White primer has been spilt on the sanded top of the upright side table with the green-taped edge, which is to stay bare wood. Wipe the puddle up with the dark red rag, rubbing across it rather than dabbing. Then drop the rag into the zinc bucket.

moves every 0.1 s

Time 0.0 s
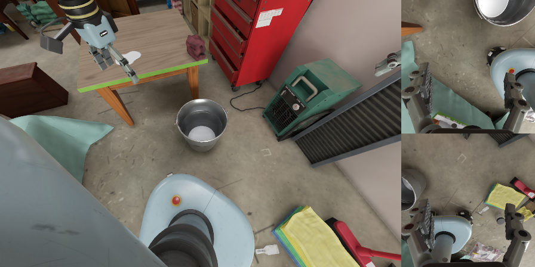C563 R625556319500600500585500447104e583516253 L438569339500600501584500446104e373480304 E533563

hold
E505490
E518465
E534435
E546413
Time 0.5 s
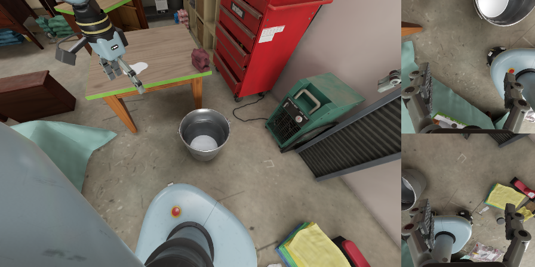C560 R630556306500600500582500442104e584517242 L445570336500600501581500442104e378481305 E536557

E546413
E534435
hold
hold
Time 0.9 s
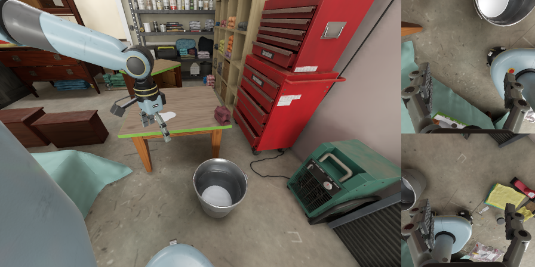C541 R637564283500600500571500430104e582525228 L459578344500600501571500429104e388489324 E545540

hold
hold
hold
hold
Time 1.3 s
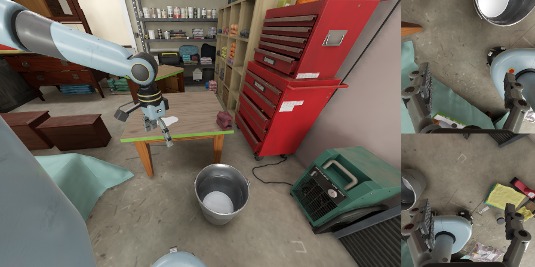C539 R638565281500600500570500428104e581526227 L461579344500600501569500428104e390490326 E546539

L505501505501498500500
L511502511503496499500
L522505521506491498500
L531507530508488498500
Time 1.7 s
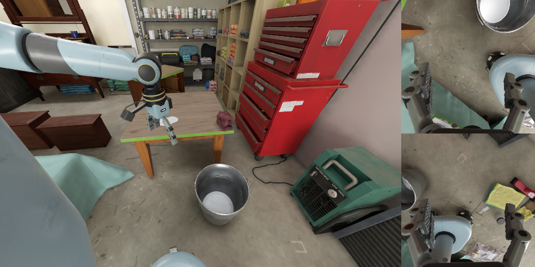C539 R638565281500600500570500428104e582526227 L465580348501600505574502432104e391506318 E546539

L539510536510484497500
L542510540511483497500
L543510541512482497500
L543510541512482497500
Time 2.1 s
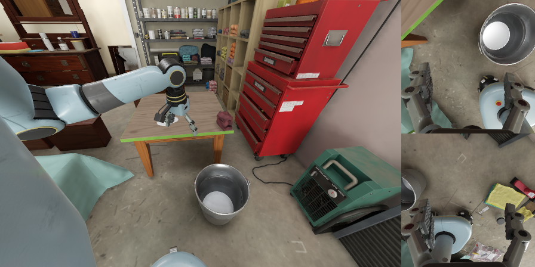C539 R638565281500600500570500428104e581526227 L480584364503598518587506451104e413537309 E546539

L543510541512482497500
L543509541512483496500
L543509541512483496500
L542509542512482497500
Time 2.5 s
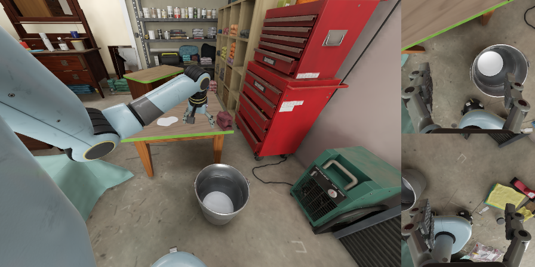C539 R638565281500600500570500428104e581526227 L497588380501595532596507474104e440546307 E546539

L542509542512482497500
L541508541512482497500
L539508539512484497500
L536506535511485497500
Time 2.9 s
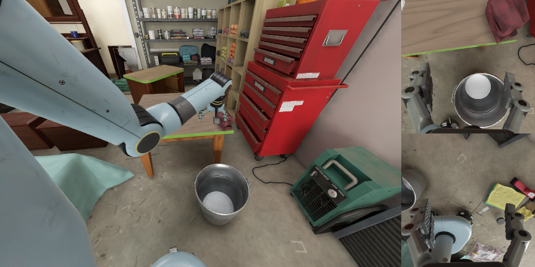C539 R638565281500600500570500428104e581526227 L513592396495589545600506499104e464544310 E546539

L527505526509489498500
L518502517506493498500
L508501508
L502499503502499499500
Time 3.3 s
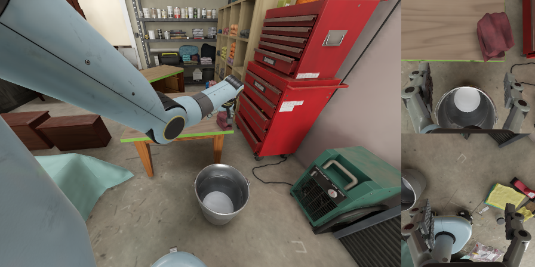C539 R638565281500600500570500428104e581526227 L521594404492585551599503510104e475539313 E546539

L499500500
hold
hold
L500499501
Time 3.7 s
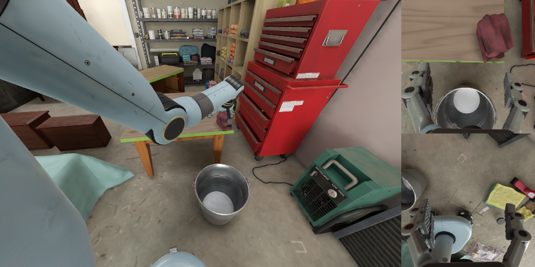C539 R638565281500600500570500428104e581526227 L521594404492585552599503511104e475539313 E546539

R500501499
R500504499e500506500 Le500505501
R499508499e500510500 L499499499e499510500
R499511500e500514501 Le498514501
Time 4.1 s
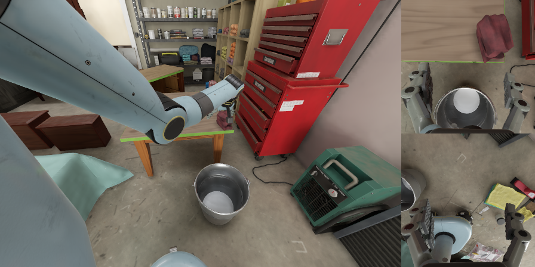C539 R638566281500600500570500428104e581527227 L521593404492585552599503511104e475540313 E546539

R500511500e501515501 Le499514502
R500514500e501517501 Le499516502
R500516500e501520501 Le499518503
R499518500e501522501 L500498500e499520503
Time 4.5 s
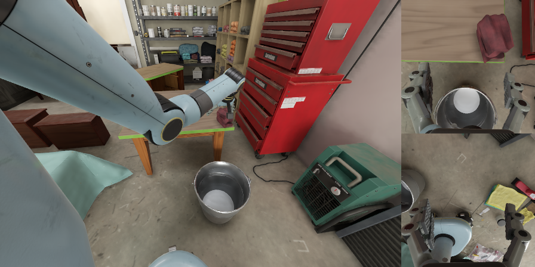C539 R642566281500600500570500428104e586527227 L525586404492585552599503511104e478540314 E546539

R499519500e501525501 Le499522504
R500520499e501526501 Le500523505
R500522499e502527501 Le500523505
R500523500e501527501 Le500522506
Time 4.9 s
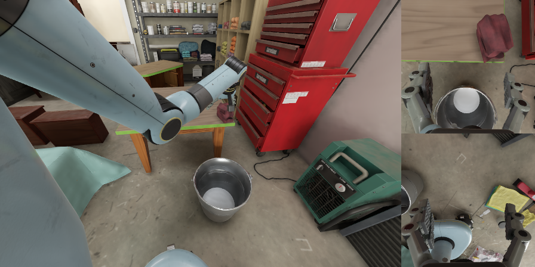C539 R643564282500600500570500428104e587528229 L527576406492585552599503510104e479539318 E546539

R499523500e501527501 Le501522506
R500523500e501527501 Le501522507
R500524500e502527501 Le501522507
R500524500e502527501 L499500500e502521508
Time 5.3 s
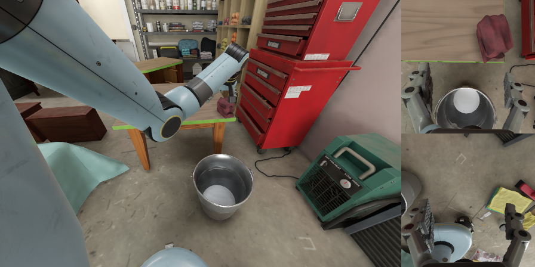C539 R638566275500600500570500428104e582531222 L522568399492585552599503510104e474540313 E546539

R499523500e501527501 Le502521508
R500521499e502527501 Le502520509
R500520500e502526502 Le503520509
R500519500e502526502 L500500500e503520509
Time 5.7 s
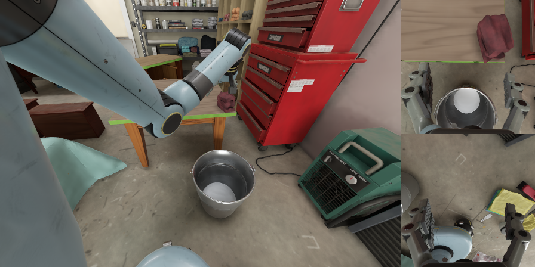C538 R639568282500600500569500428104e584535229 L524561406492585552599503510104e476541323 E546539

R499519500e502526502 Le504520509
R499520499499500501500e502526502 Le504520510
R499521499e502523502 L500500500e504517509
R499521498499500502500e501519501 Le503513507
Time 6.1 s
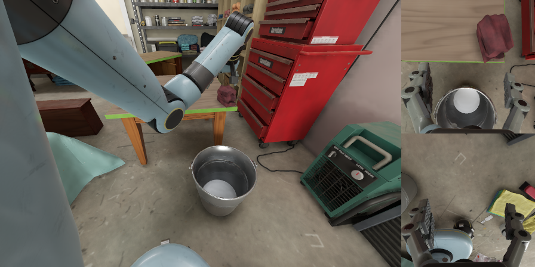C539 R642566281499600499570500429104e588535229 L525551404492585552599503511104e480539324 E546539

R498518498499500501500e500514500 Le502509506
R498515498499500501500e500511500 L499501499
R498511499e499508500
R499506499e500504500
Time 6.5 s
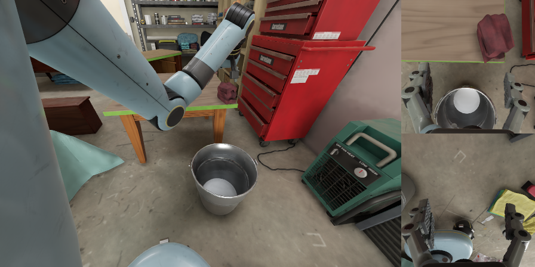C539 R636569276498600498570500429104e583536224 L520548400492585552599503511104e475539322 E546539

hold
hold
hold
L504502503500498500500
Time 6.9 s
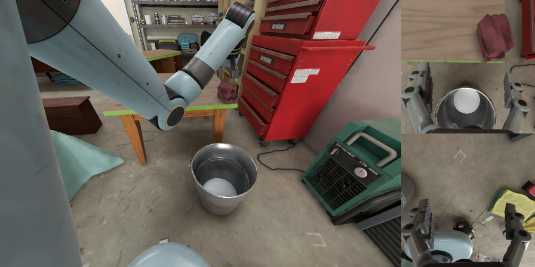C539 R636569276498600498570500429104e583536224 L520547400492585552599503511104e475538322 E546539

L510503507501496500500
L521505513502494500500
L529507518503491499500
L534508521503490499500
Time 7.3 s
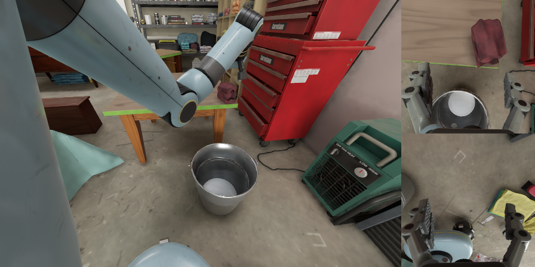C539 R636569276498600498570500429104e583536224 L527549405488584553598502519104e485535322 E546539

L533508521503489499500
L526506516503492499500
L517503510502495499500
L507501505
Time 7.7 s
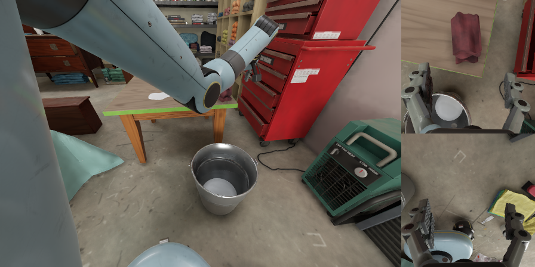C539 R636569276498600498570500429104e583536224 L537552412482582554595501531104e497527324 E546539

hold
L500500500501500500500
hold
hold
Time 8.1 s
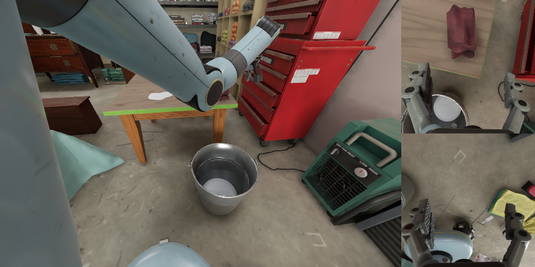C539 R636569276498600498570500429104e583536224 L538552412482582554595500531104e498527324 E546539

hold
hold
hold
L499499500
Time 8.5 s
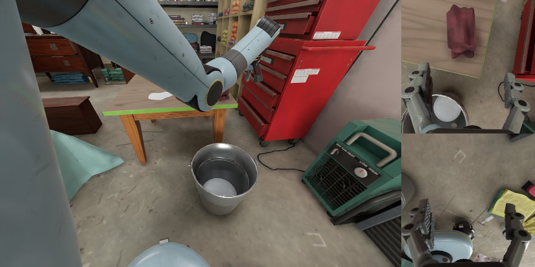C539 R636569276498600498570500429104e583536224 L538552412482582554595500531104e497527324 E546539

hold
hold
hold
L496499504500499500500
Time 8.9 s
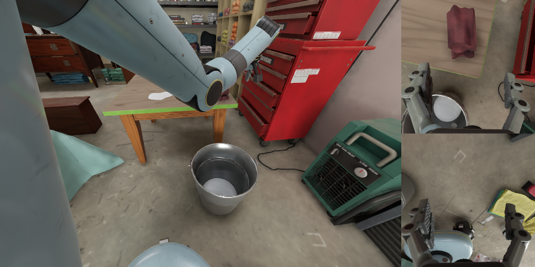C539 R636569276498600498570500429104e583536224 L538552412482582554595500531104e497527324 E546539

L492500510
L486503520500497500500
L483507527500496500500
L483514530
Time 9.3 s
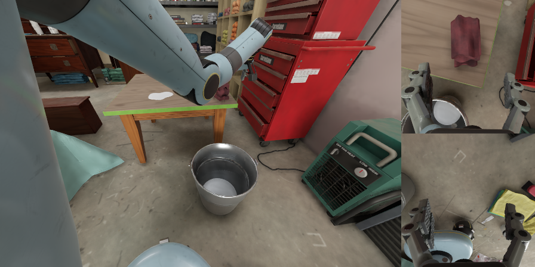C539 R636569276498600498570500429104e583536224 L533554419480582553594501535104e495524329 E546539

L486520527
L489526524
L491527524
L492528523
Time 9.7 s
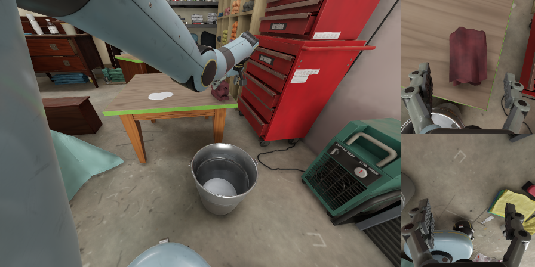C539 R636569276498600498570500429104e583536224 L528563430479582553593501536104e494518334 E546539

L492526522501500499480
L494521518
L496514512
L499506505
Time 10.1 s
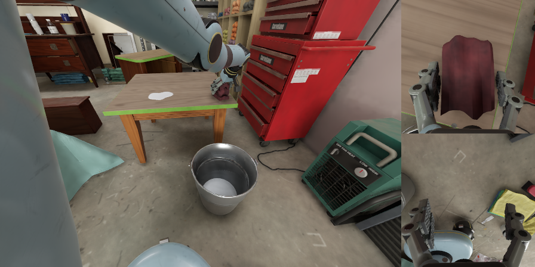C539 R636569276498600498570500429104e583536224 L525572437479582553593500536084e497507339 E546539

hold
hold
L500502500500500500490
L500502500500500501490
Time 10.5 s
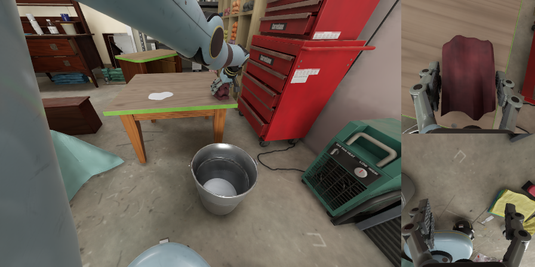C539 R636569276498600498570500429104e583536224 L525572437480582553593499536084e498505340 E546539

L500501499500500501490
L499502499500500500490
L499502499500500500490
L499502499500500501490
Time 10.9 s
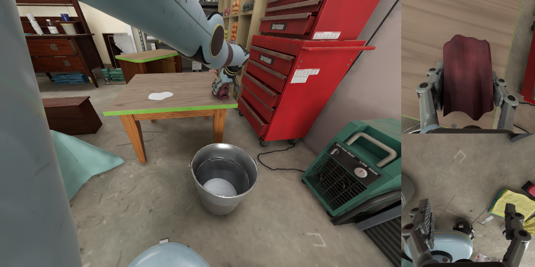C539 R636569276498600498570500429104e583536224 L525572437480582553593499536065e498505340 E546539

L499501499500500501490
L499501499500500501490
L499501499500500500490
L499502499500500501490
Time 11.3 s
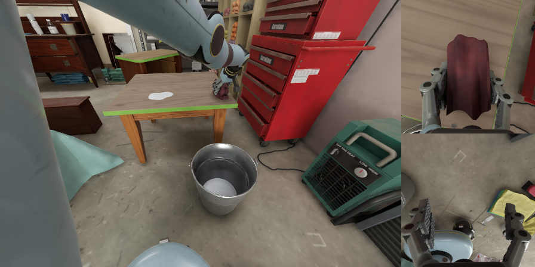C539 R636569276498600498570500429104e583536224 L525572437480582554593499536053e498505340 E546539

L499502499500500501490
L499501499500500501490
L499502498500500500490
L499501498499500500490
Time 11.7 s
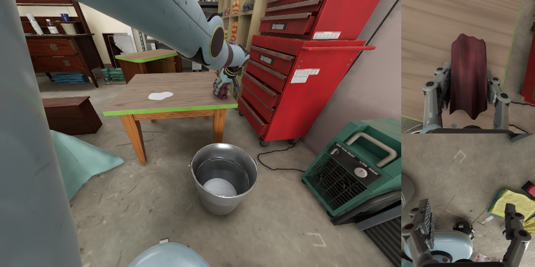C539 R636569276498600498570500429104e583536224 L525572437480582554593499536045e498506340 E546539

L499501499499500500490
L500501499499500501490
L500501499500500501490
L500501499500500500490
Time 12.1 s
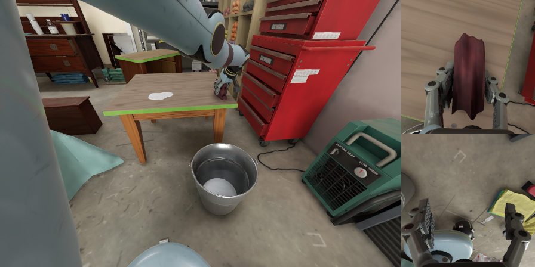C539 R636569276498600498570500429104e583536224 L525572437480582554593500536038e498505340 E546539

L499501499500500500490
L499501499499500500490
L499501499499500501490
L499501499500500501490
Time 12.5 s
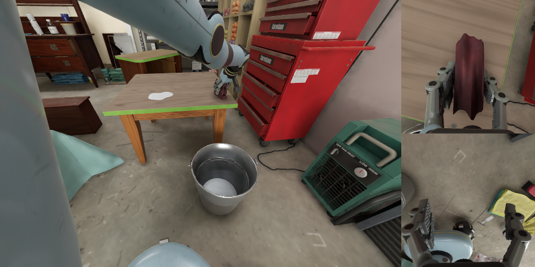C539 R636569276498600498570500429104e583536224 L525572437480582554593500536036e498505340 E546539

hold
L499501499500500500500
hold
hold
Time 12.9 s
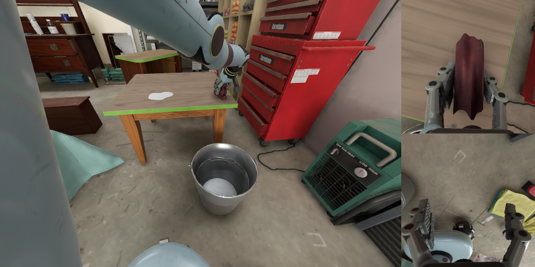C539 R636569276498600498570500429104e583536224 L525572437480582554593500536035e498505340 E546539

hold
L497497499500501500500
L493492498499503500500
L484488498500505500500
